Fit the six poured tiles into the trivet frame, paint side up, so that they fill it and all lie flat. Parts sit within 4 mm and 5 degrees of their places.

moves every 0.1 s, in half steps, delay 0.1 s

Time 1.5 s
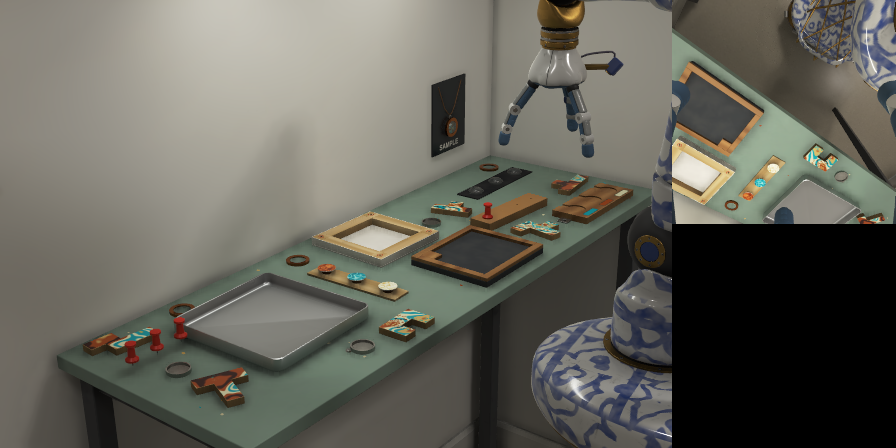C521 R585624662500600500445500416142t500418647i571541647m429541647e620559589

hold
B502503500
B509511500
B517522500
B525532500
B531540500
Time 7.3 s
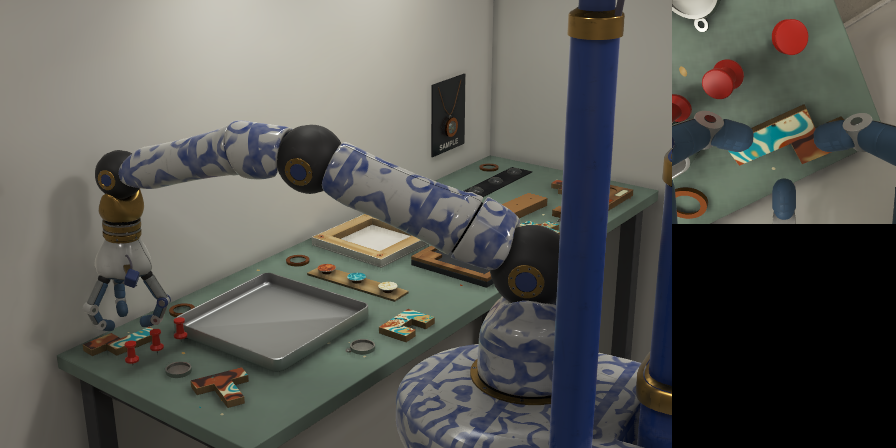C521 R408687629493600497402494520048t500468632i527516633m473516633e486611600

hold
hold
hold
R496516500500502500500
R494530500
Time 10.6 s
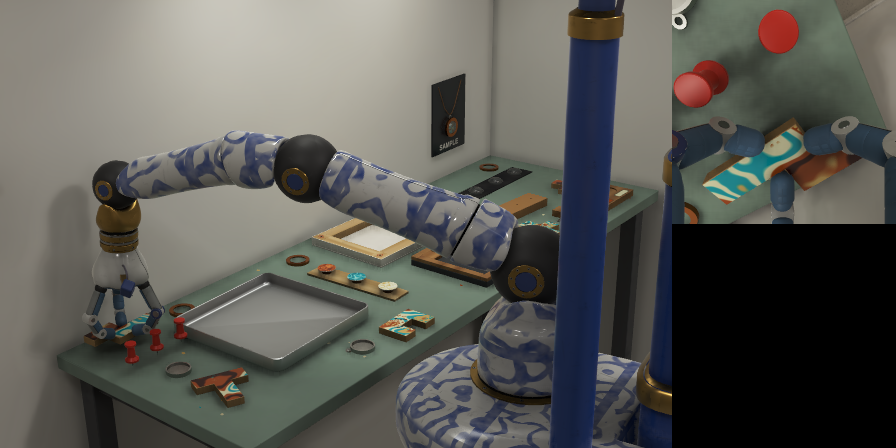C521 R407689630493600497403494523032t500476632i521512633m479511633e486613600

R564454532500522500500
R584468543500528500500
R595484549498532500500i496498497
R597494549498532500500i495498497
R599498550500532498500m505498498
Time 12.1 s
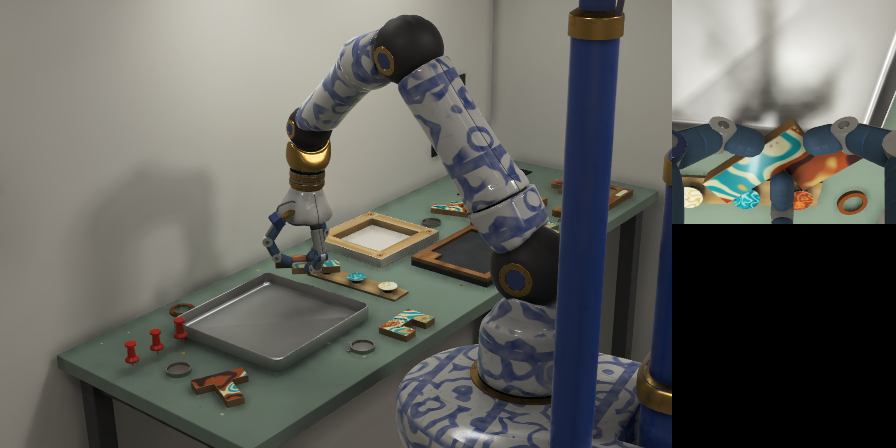C521 R479680666491600503452493587032t500476632i521511633m478511633e522574606

R595500551500532498500
R597500551500534500500
R599498550500534500500
R597500549500532500500
R597500549500532500500
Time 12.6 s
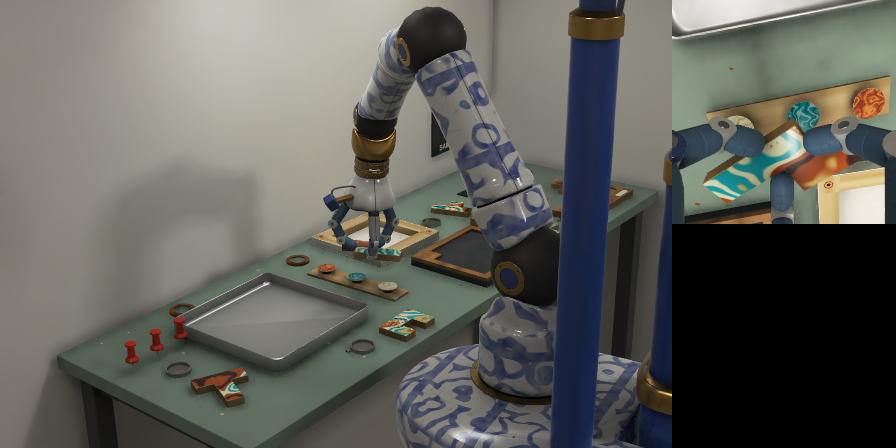C521 R510680681491600504485494599032t500476632i521511633m478511633e530573612

R597502551500532500500
R593518549500532500500
R590536545500530500500
R574536538502524498500e506526540
R558528529502520498500
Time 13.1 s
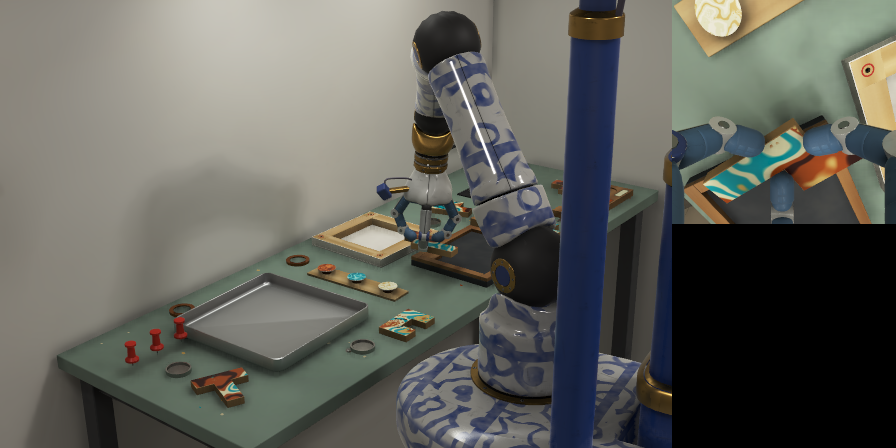C521 R536684694492600506516495599032t500476632i521511633m478511633e536577622

R535518518502512500500i496498498
R520510509500506500500
R508504502500504500500
R502502502
hold
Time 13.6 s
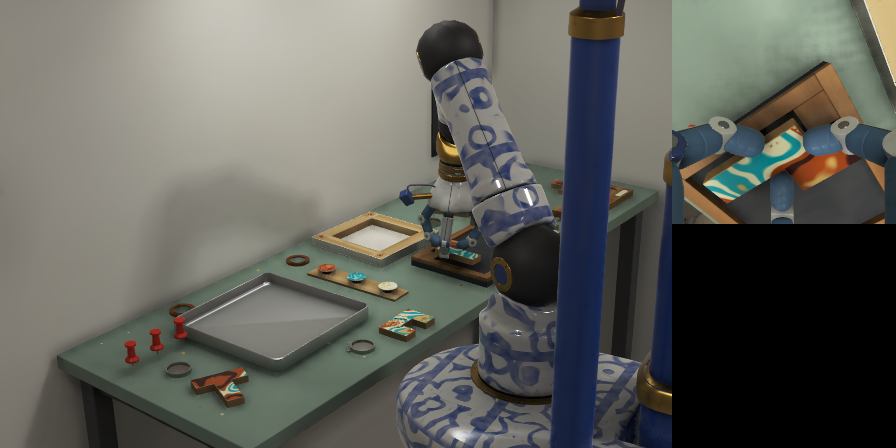C521 R546689699493599507526495596032t500476632i521511633m478511633e538581628

hold
R498500498502500496500
R498504498502500494500
R498510498500500496500
R500514500
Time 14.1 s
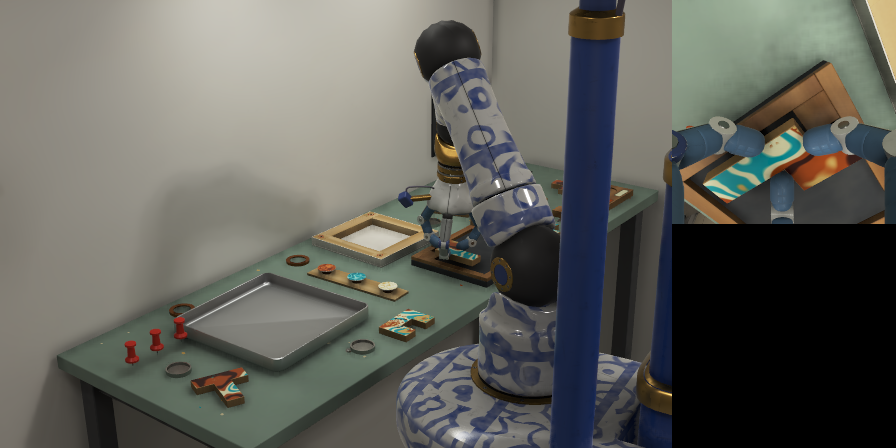C521 R546689699495600508527493596032t500476632i521511633m478511633e536581627

R498510500
R496508500
hold
R500502500
hold
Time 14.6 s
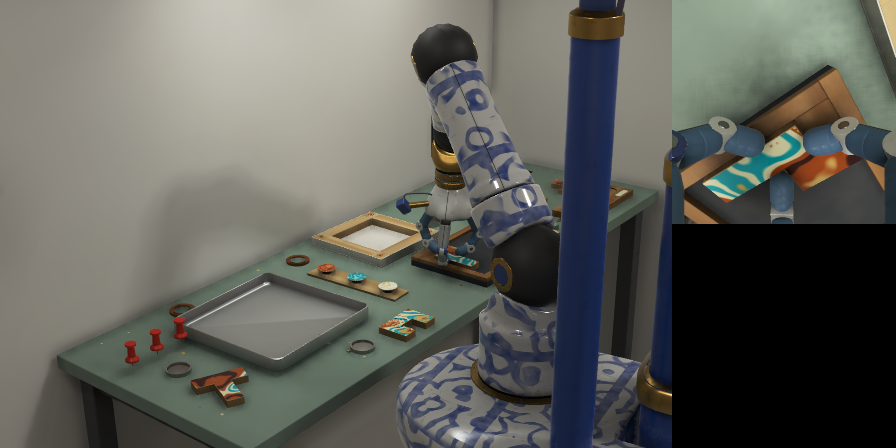C521 R545692699496600508527493596032t500476632i521511633m478511633e536583629

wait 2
R500500500t500501500i498499499m502499499
Rt500499500i499500500m501500500
Ri501501500m499501500
Rt500498500i502501500m498501500
Rt500497500i503501500m497502500
Rt500493501i506504500m494504500
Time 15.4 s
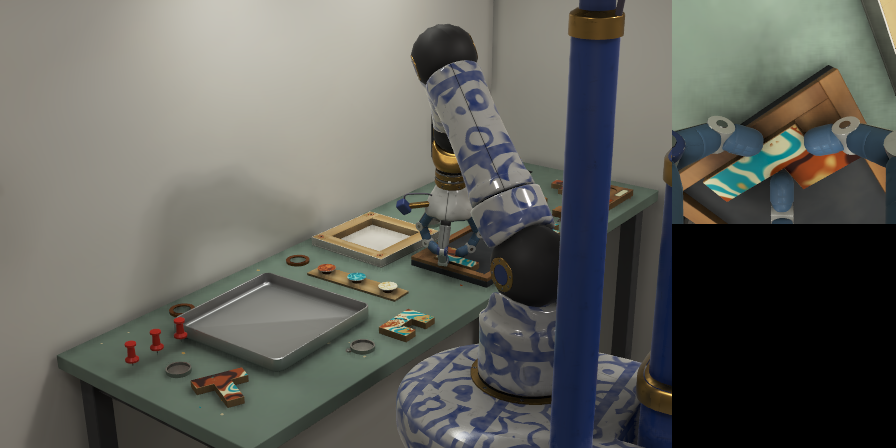C521 R545692699496600508526493596035t500475632i522512633m477511633e536583629

Rt500494500m495504499
hold
hold
Rm500501500
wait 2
R500490500
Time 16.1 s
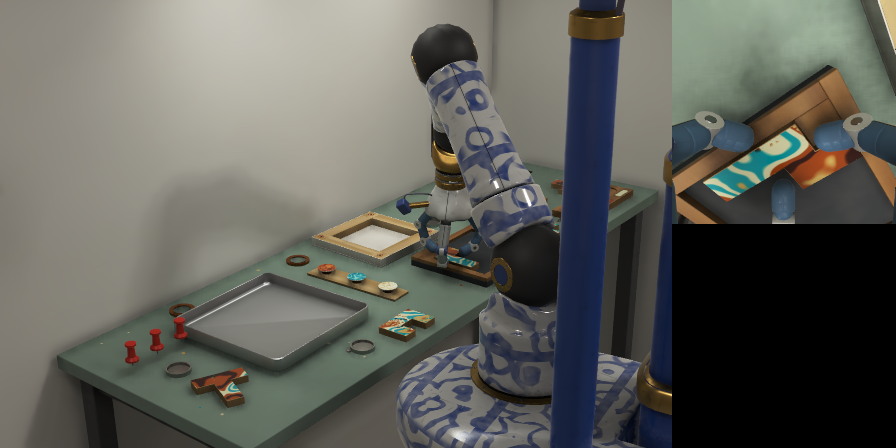C521 R545692699496600508526493596048t500468632i527516633m472516633e536583629

R498478498500502500500
R497470490500508500500
R491464479498518498500
R484464463498532498500
R477470445498546500500
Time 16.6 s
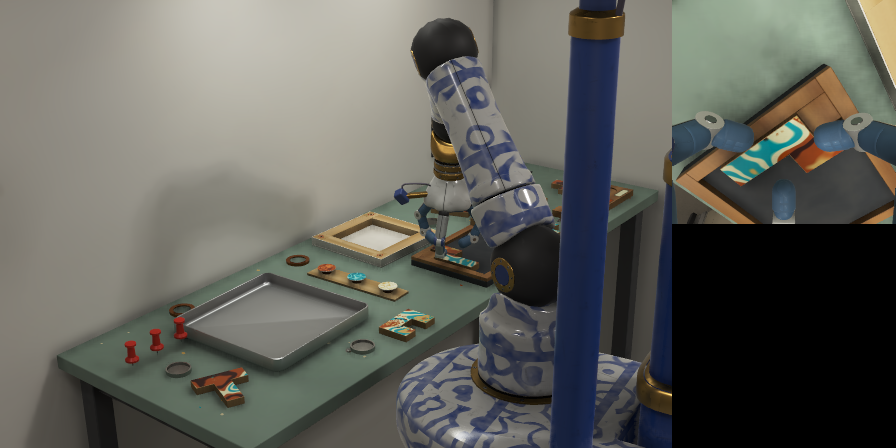C521 R544686697497600508533493594048t500468632i527516633m472516633e535579624

R472482428496558500500
R466494418494568500500
R465498416494572500500
R465500414494572500500
R465500414494572500500
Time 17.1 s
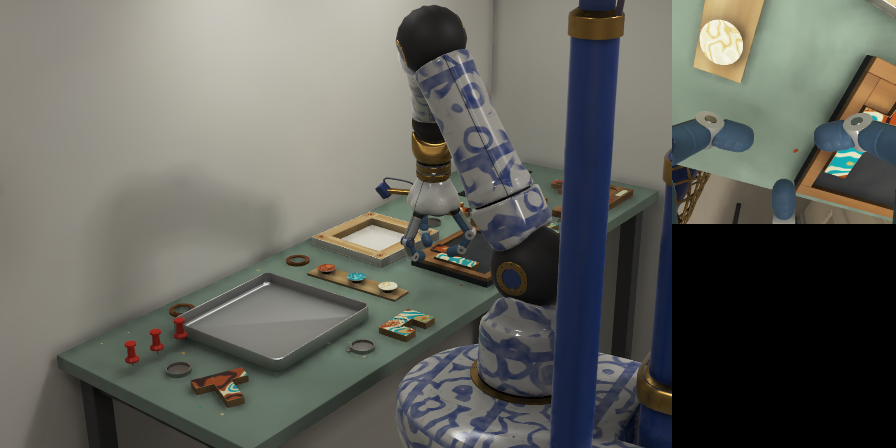C521 R536682677500600506579496561048t500468632i527516633m472516633e529572608

R467502416496572500500e481488437
R468516418496570502500e479494447
R468532422496566504500
R473534436496554502500
R481526449498542502500
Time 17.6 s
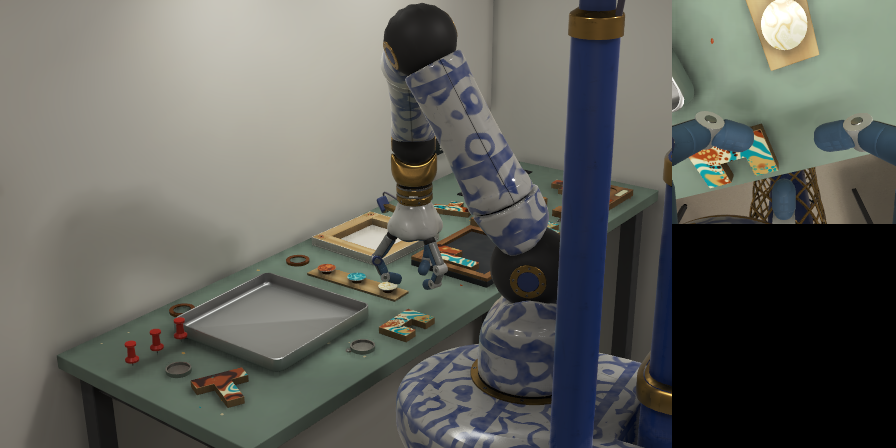C521 R526686654501600501600500498048t500468632i527516633m472516633e524569592

R488518467498528502500
R493512484498514500500
R496506494500506500500
R500500498500502500500
hold
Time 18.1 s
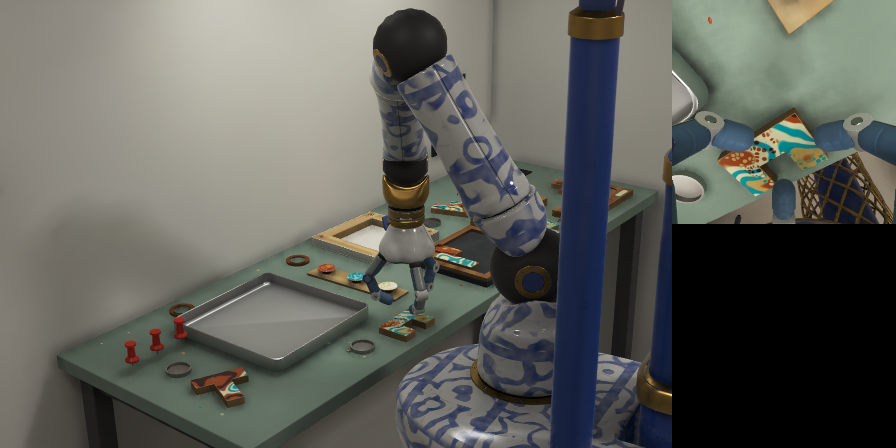C521 R523691646500600500597500475048t500468632i527516633m472516633e521570589

R500500500
R500502500
R498510500
R498518500
R500522500
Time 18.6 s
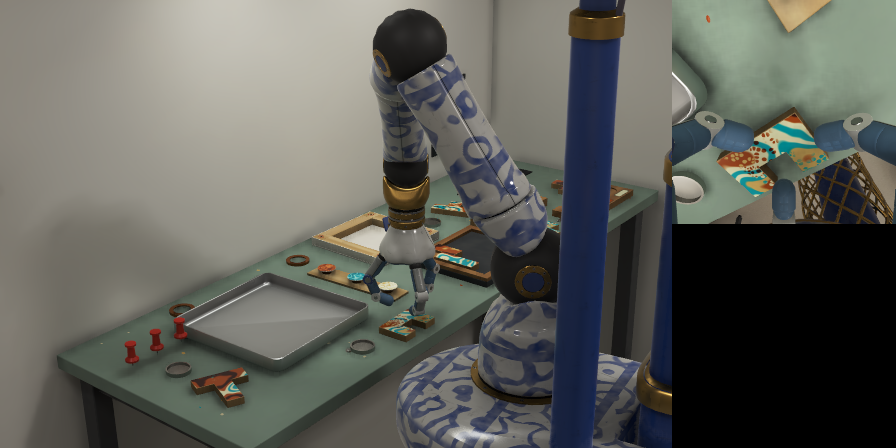C521 R523691645500600500597500475048t500468632i527516633m472516633e520570589

R500520500
R500514500
R500508500
hold
hold
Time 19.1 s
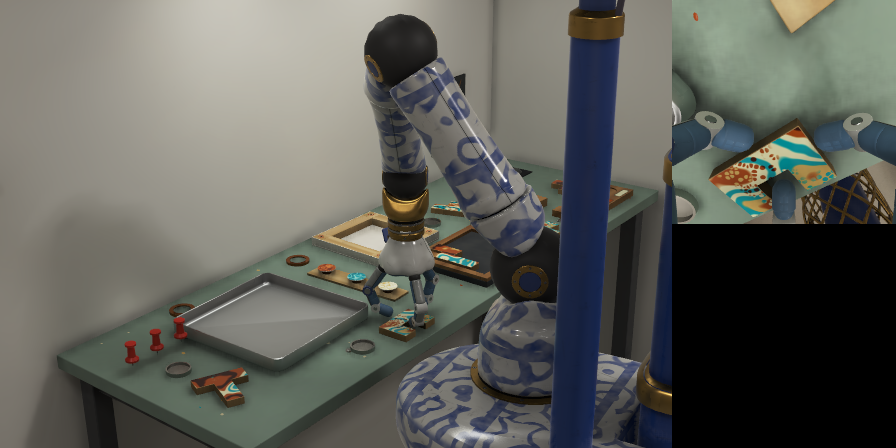C521 R523696645500600500597500475048t500468632i527516633m472516633e518572592

Rt500502501i497499500m502499500
Rt500508501i493496500m507496500
Rt500511500i489494500m511494500
Rt500510500i490494500m511494500
Rt500504500i498499500m505497500
Rt500499499i498499498m503499498
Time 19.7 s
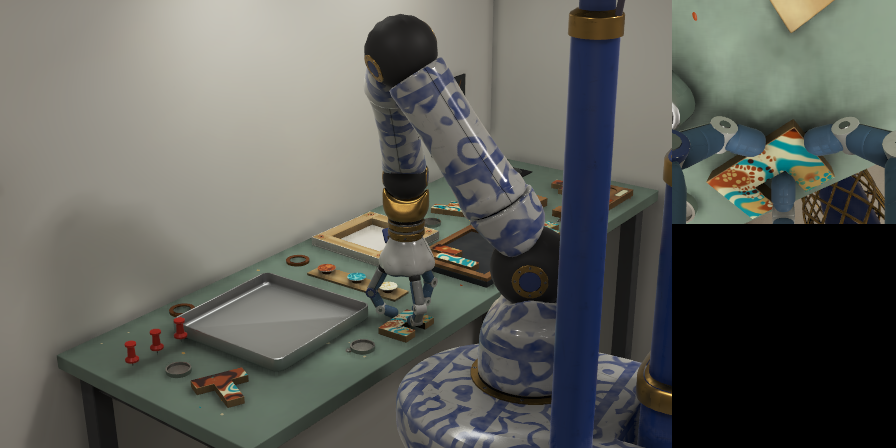C521 R523696645500600500597500475032t500477633i521512634m479512634e518572592

Rt500501497i495497496m506497496
hold
Ri495498498m505498497
hold
hold
R500492500
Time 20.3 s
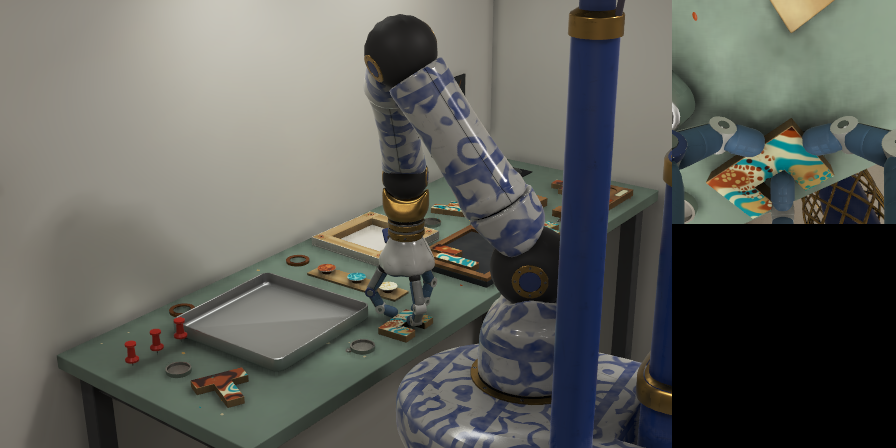C521 R523696645500600500597500475032t500476632i521511633m479511633e518572592

R500484500
R500478500
R500476502
R500484500
hold
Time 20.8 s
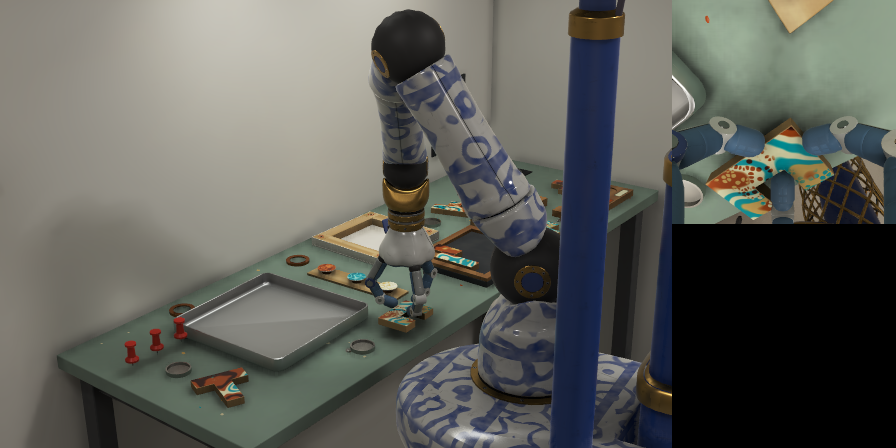C521 R523691645500600500597500475032t500476632i521511633m479511633e520570589

hold
hold
R506486506500492500500
R511472513500482500500
R519466521500466500500
R526466531500452500500
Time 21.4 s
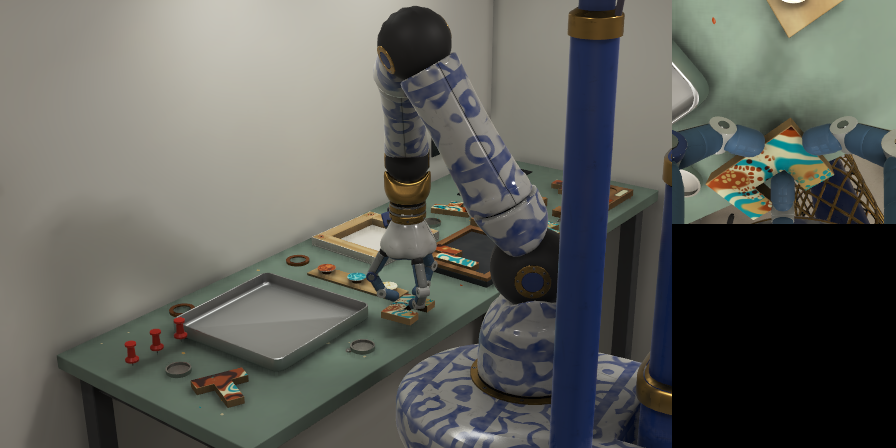C521 R524688647500600500598500481032t500476632i521511633m479511633e523568588

R534472542500438500500
R540482546500430500500
R543492548500426500500
R543498548500426500500
R541500548500426500500
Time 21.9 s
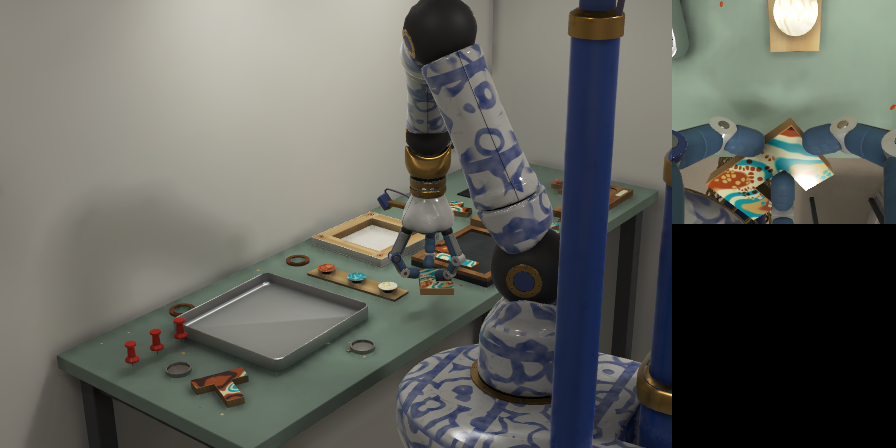C521 R534682658500600500592500540032t500476632i521511633m479511633e531566596

R541498548502426500500
R541500548502426500500
R543500548502424500500
R543500548500424500500
R541500548500426500500t500502499i495500498m505497496
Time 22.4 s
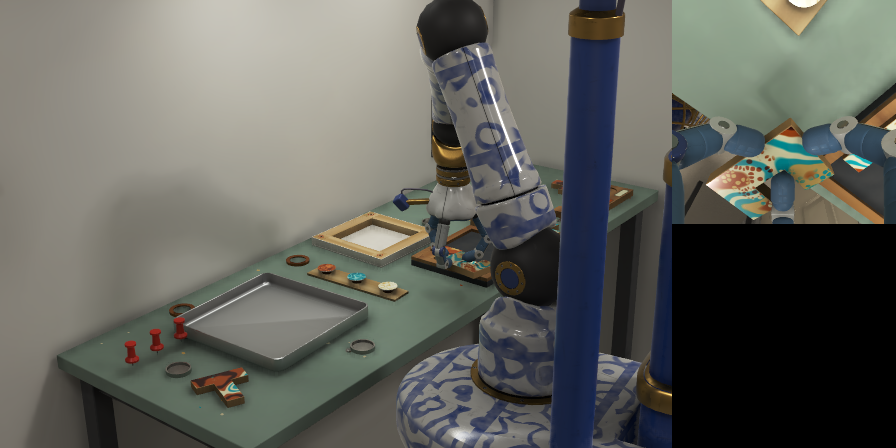C521 R546682671499600501542499591032t500476632i521511633m479511633e537569608

R541500548502426500500
R543500548502424502500
R543500548502426502500
R541498548502426500500
R541500548500424500500
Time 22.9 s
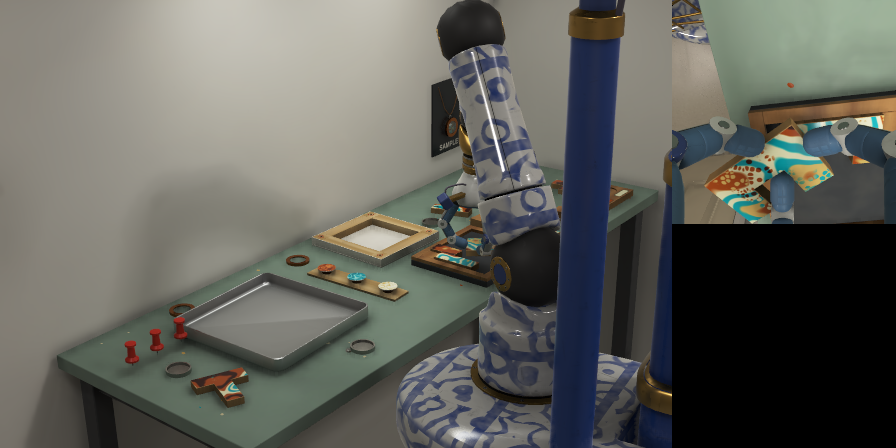C521 R557682684498600501479499598032t500476632i520512633m478511633e545573619

R541502548500426500500
R541510548502428502500e528528540
R538518544502432502500
R530524536502444500500i496498498
R527524528502458500500
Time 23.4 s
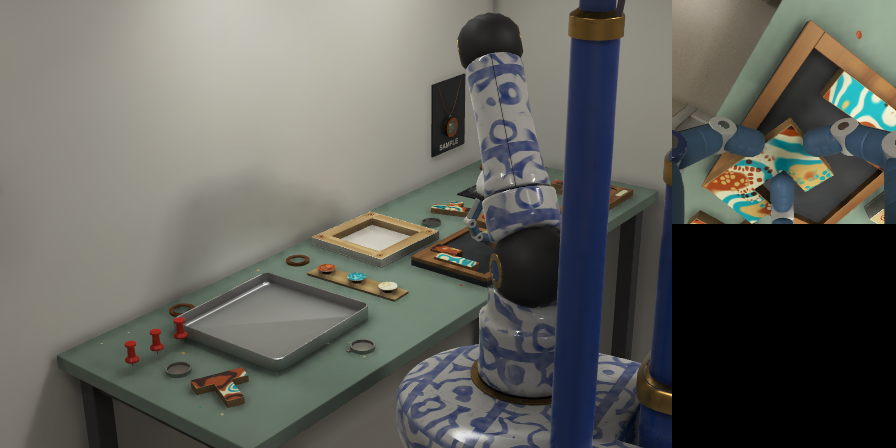C521 R570684698497600499417498555032t500476632i520512633m478511633e553580631

R517518517502472500500
R509512511500484500500
hold
R500500500502498500500
hold
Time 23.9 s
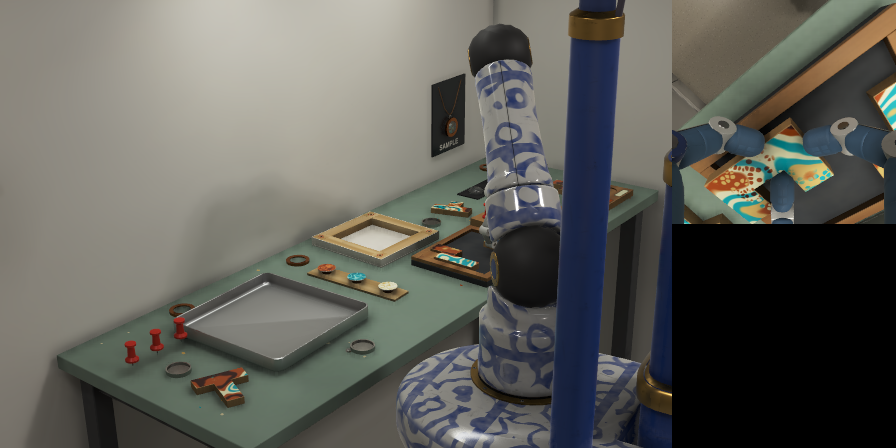C521 R574689703497600499406498533032t500476632i520512633m478511633e557585636

R500500500
hold
R500502500494500500500
R502506500490500499500
R502514502492500500500
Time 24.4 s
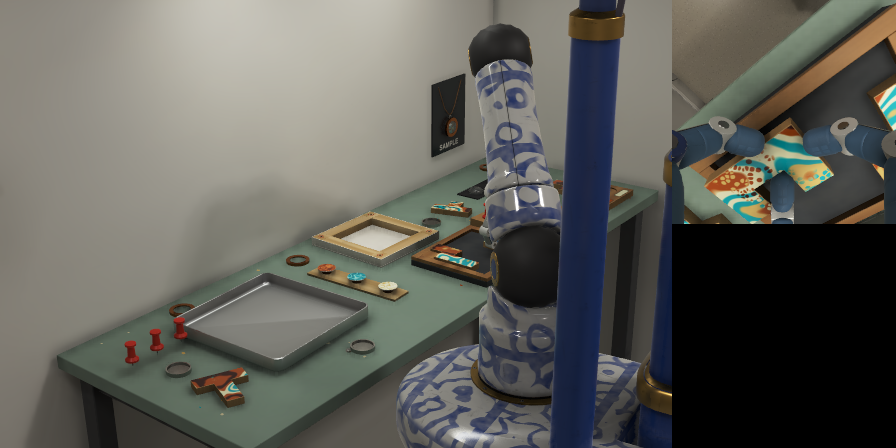C521 R574689702497600498406498533032t500476632i520512633m478511633e557585636

R502514502i496497498
R502512500
R502508500
R502506500
hold
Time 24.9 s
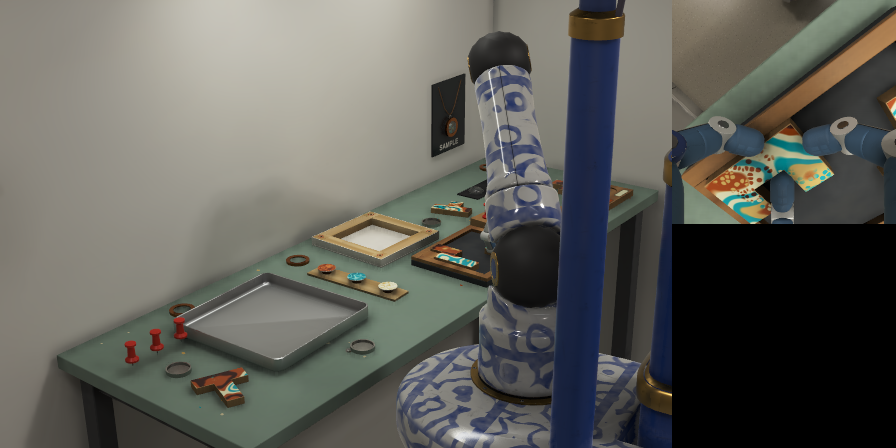C521 R574692703497600494406500533032t500476632i521511633m479511632e558588639

hold
Rt500502499i497498498m504498498
Ri497498499
Rm504498499
Rt500501500i498498499m503499499
Ri499499500m501500500
Rt500499500i501500500m499500500
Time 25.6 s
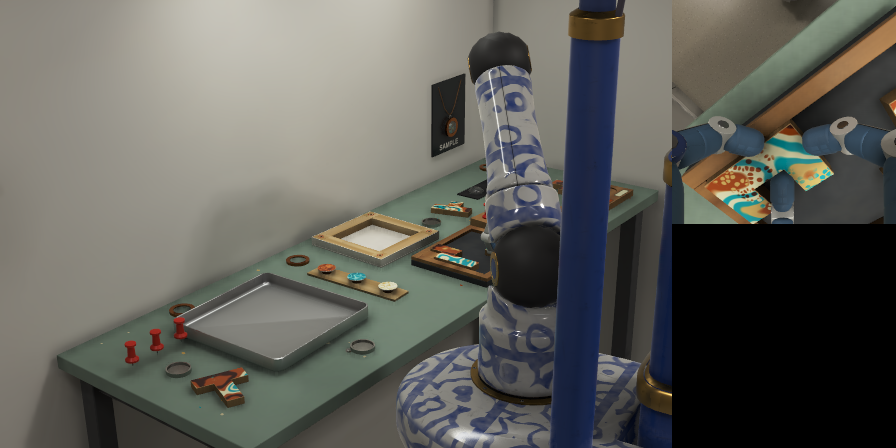C521 R575693703497600494406499533032t500476632i521511633m479511633e558588639

Rt500498500i501501500m499501500
Rt500497500i502502500m498501500
Rt500497500i503502500m497502500
Rt500494500i506504500m494504500
hold
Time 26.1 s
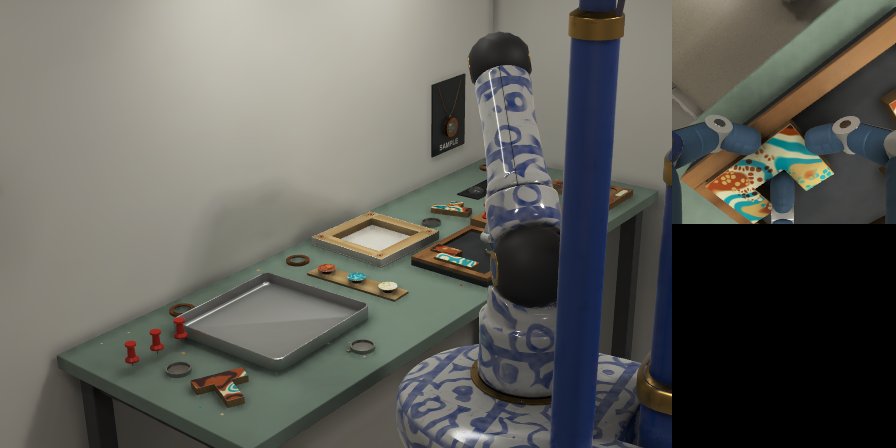C521 R575693703497600494406500533036t500473633i522512633m477512633e558588639

hold
hold
hold
hold
R500492500
R498480498
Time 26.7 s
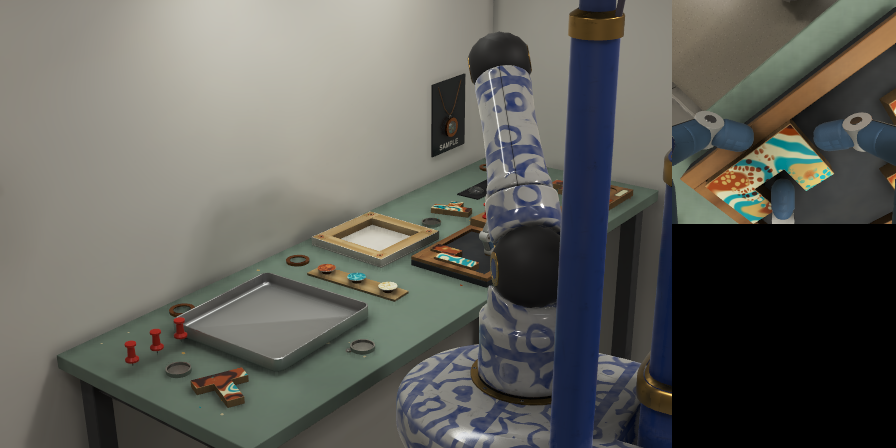C521 R575693703497600494406500533048t500468633i528516633m472515633e558588639

R492468492500494500500
R481462483500488500500
R462464468500480500500
R447468453500472500500
R433480440500464500500
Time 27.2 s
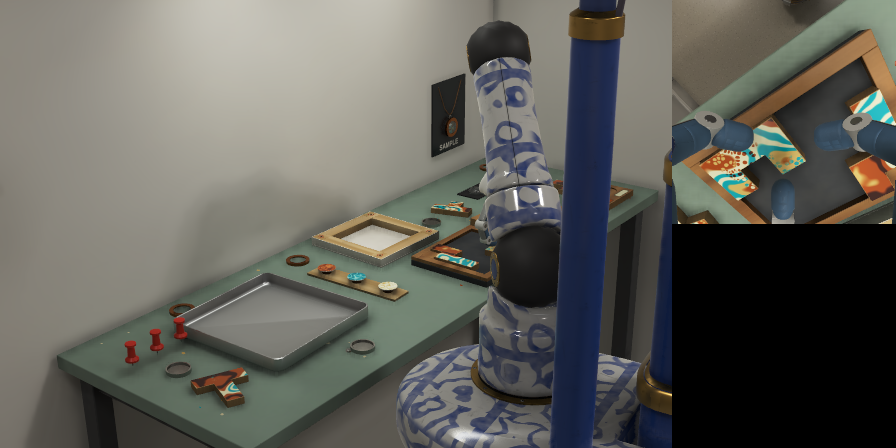C521 R570685699498600495403499524048t500468633i528516633m472515633e556582633

R424492434500458500500
R418498429500456500500
R418500429500456500500
R418500429500456500500
R418498429500456500500i500500499
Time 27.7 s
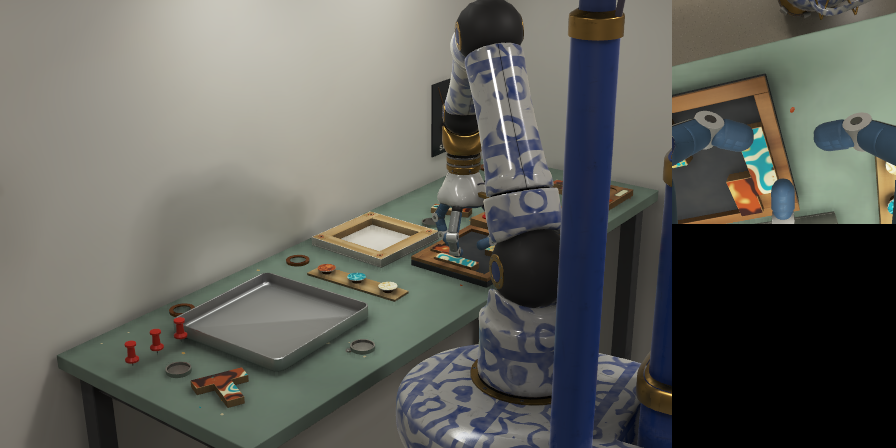C521 R549682681501600496401500485048t500468633i528516633m472515633e550571618

R420498429500456502500
R420500429500456502500
R418500429500456500500
R418500429500456500500
R418498429500456502500
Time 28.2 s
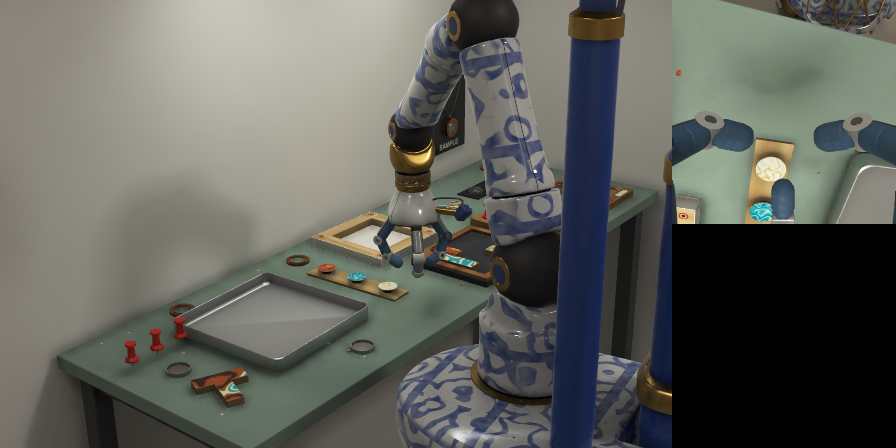C521 R525682661502600498417501445048t500468633i527516632m472515633e546566606

R420498429498456502500
R420500429498456502500
R418500429500456502500
R418500429500456502500
R420500429500456502500
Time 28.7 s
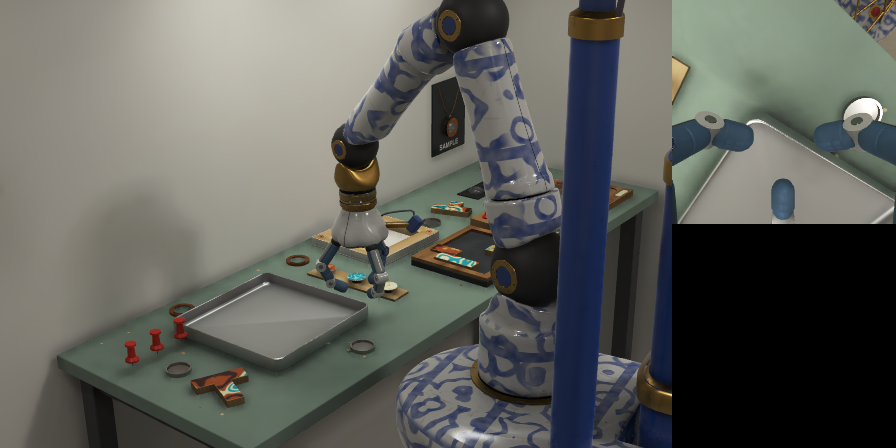C521 R502682642503600499447501415048t500468633i527516632m472515633e542564599

R420500429498456502500
R418500429498456502500
R418500431500456502500
R418500429500456504500
R418498429498456504500
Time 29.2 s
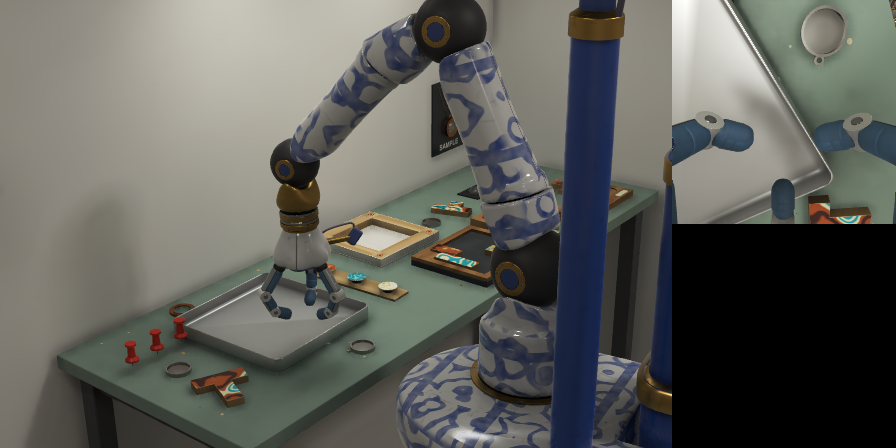C521 R479682622502600500488501401048t500468633i527516632m472515633e533566596

R420502429498456502500
R422516432500458502500
R427530438500462504500e440530497
R439532447498468502500
R452526459500474502500
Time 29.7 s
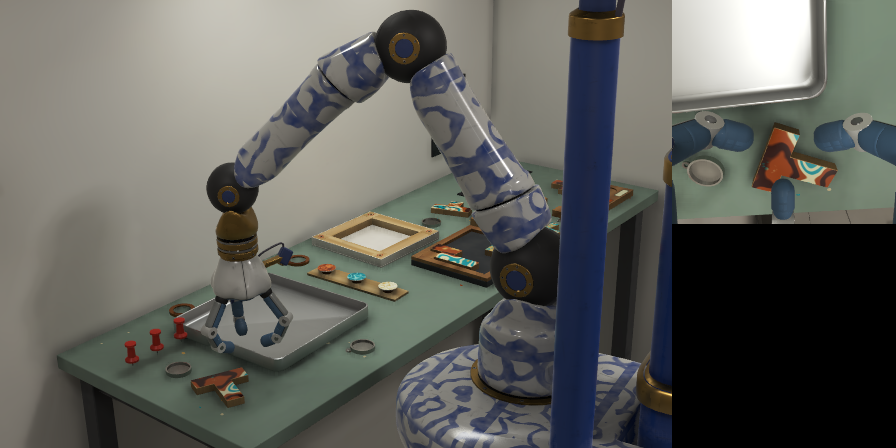C521 R457685603501600500529500404048t500468633i527516632m472515633e519572596

R469518474500482502500
R485512487500492502500
R494506496
hold
hold
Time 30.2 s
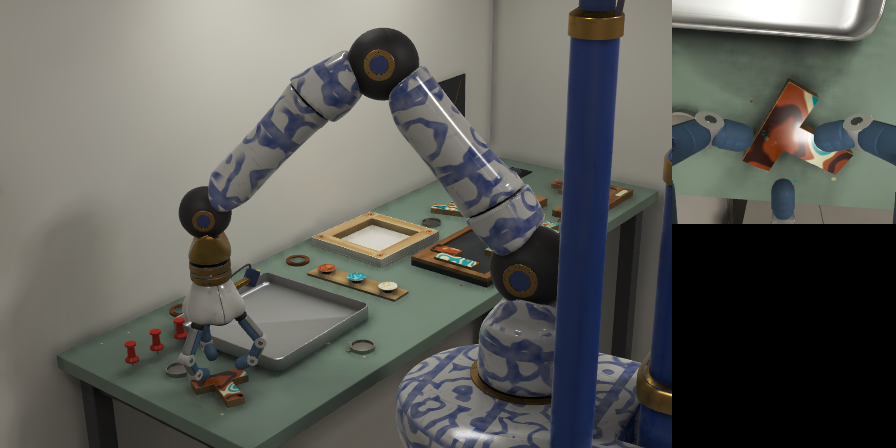C521 R449690596500600500542500409048t500468633i527516632m472515633e512577596

hold
hold
R500508498500498500500
R500518498
R500522498
R500520500
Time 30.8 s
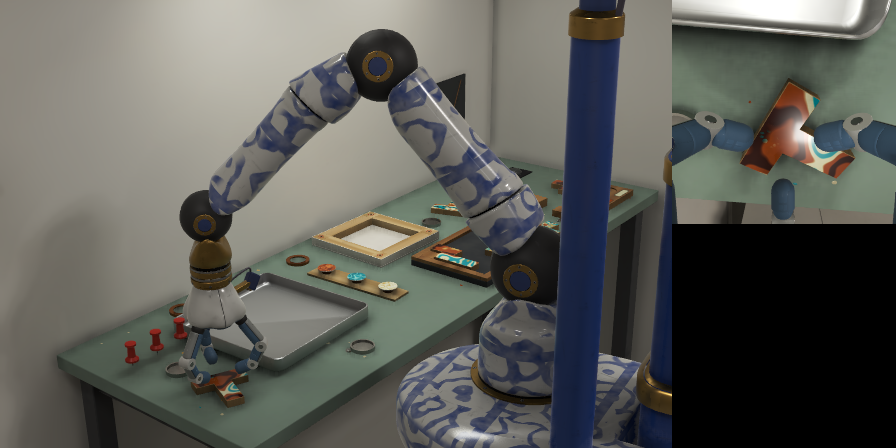C521 R449692596500600500543500410048t500468633i527516632m472515633e511578596

R500514500
R500508500
hold
hold
R500500500t500502500i498499500m503499500
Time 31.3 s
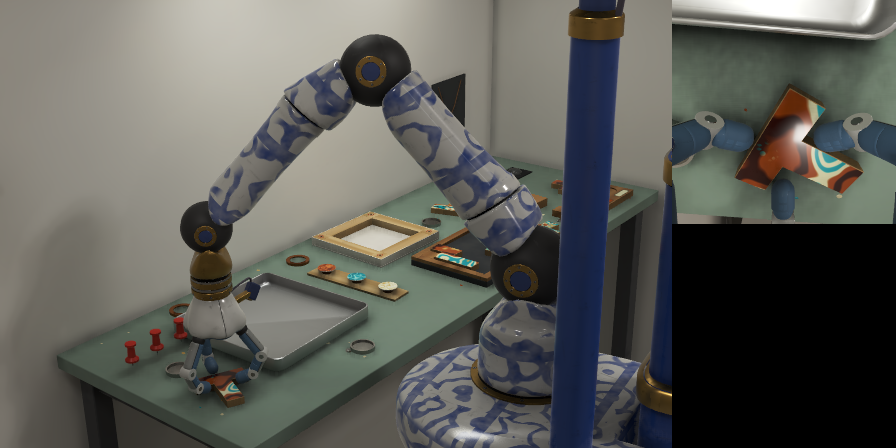C521 R449696596500600500543500410048t500468633i527516632m472515633e509579596

Rt500508500i493496500m507497500
Rt500511500i490494500m510495500
Rt500507500i490495500m510495500
Rt500499500i501500500m505497500
Rt500500499i499498499m501498499
Rt500503498i496497497m502497497
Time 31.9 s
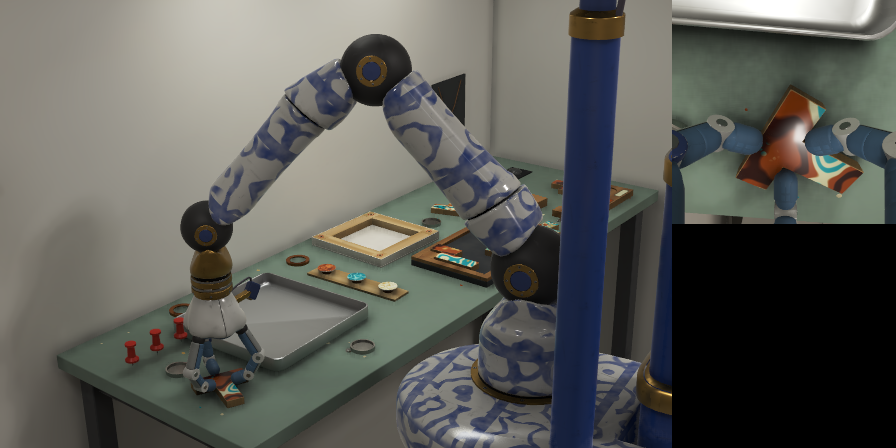C521 R449696596500600500543500410033t500474633i521513634m481512634e509579596

hold
Ri497497498m501498498
Rt500503499
Rm501497498
R500492500
R500484500
